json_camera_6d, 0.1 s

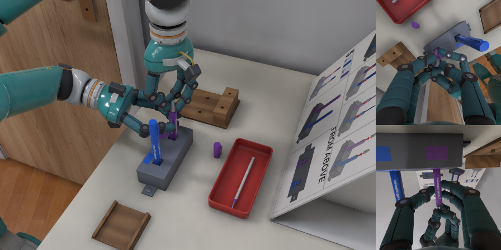R -35 -6 779, 94 34 -3, 28 -70 66, 8, tips 0 -13 145, 12 11 146, -12 11 146. L -34 -42 744, -1 71 70, -85 37 -39, 0, tips 0 8 145, 12 -12 147, -12 0 143. Camera 638, -3 -69 -72
{"right": {"position": [-0.035, -0.006, 0.779], "rotation": [-0.206, 0.626, 0.752, 0.275, -0.701, 0.658], "gripper": 0.008, "thumb": [0.000, -0.013, 0.145], "index": [0.012, 0.011, 0.146], "middle": [-0.012, 0.011, 0.146]}, "left": {"position": [-0.034, -0.042, 0.744], "rotation": [0.531, 0.599, -0.599, -0.847, 0.366, -0.386], "gripper": 0.000, "thumb": [0.000, 0.008, 0.145], "index": [0.012, -0.012, 0.147], "middle": [-0.012, 0.000, 0.143]}}

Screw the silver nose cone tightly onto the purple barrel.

{"right": {"position": [-0.031, -0.006, 0.778], "rotation": [-0.205, 0.626, 0.753, 0.273, -0.702, 0.658], "gripper": 0.000, "thumb": [0.000, 0.002, 0.138], "index": [0.012, 0.002, 0.142], "middle": [-0.012, 0.000, 0.142]}, "left": {"position": [-0.030, -0.043, 0.746], "rotation": [0.191, 0.698, -0.690, -0.981, 0.123, -0.147], "gripper": 0.000, "thumb": [0.000, -0.006, 0.138], "index": [0.012, 0.002, 0.141], "middle": [-0.012, 0.003, 0.141]}}
